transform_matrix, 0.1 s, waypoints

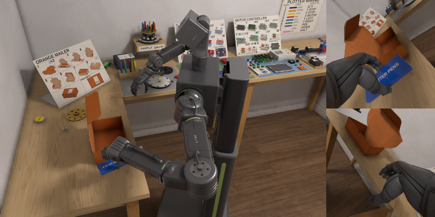R 373 -232 953, 9 10 -99, 67 73 14, 60, tips 13 3 104, 18 75 105, 3 76 105, -10 76 102, -23 77 91. L 344 319 967, 7 -8 -99, -66 74 -10, 47, tips 13 -7 105, 20 -67 105, 5 -66 105, -9 -36 47, -18 -35 43. Base. Camera 25 1043 1769, 14 -81 -57, -99 -17 1
right matrix: -0.739 0.667 0.091 0.373 0.673 0.732 0.105 -0.232 0.003 0.139 -0.990 0.953; gripper: 0.060; thumb: 0.013 0.003 0.104; index: 0.018 0.075 0.105; middle: 0.003 0.076 0.105; ring: -0.010 0.076 0.102; little: -0.023 0.077 0.091
left matrix: -0.746 -0.662 0.070 0.344 -0.665 0.743 -0.076 0.319 -0.001 -0.103 -0.995 0.967; gripper: 0.047; thumb: 0.013 -0.007 0.105; index: 0.020 -0.067 0.105; middle: 0.005 -0.066 0.105; ring: -0.009 -0.036 0.047; little: -0.018 -0.035 0.043
base: 0.000 0.000 0.000

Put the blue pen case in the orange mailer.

right matrix: -0.745 0.661 0.092 0.373 0.667 0.737 0.107 -0.234 0.003 0.141 -0.990 0.953; gripper: 0.059; thumb: 0.014 0.002 0.104; index: 0.018 0.075 0.106
left matrix: -0.742 -0.666 0.070 0.344 -0.670 0.738 -0.075 0.317 -0.002 -0.102 -0.995 0.967; gripper: 0.033; thumb: 0.013 -0.021 0.104; index: 0.019 -0.061 0.105; middle: 0.005 -0.058 0.104; ring: -0.009 -0.036 0.046; little: -0.018 -0.034 0.044
base: 0.025 -0.077 0.313
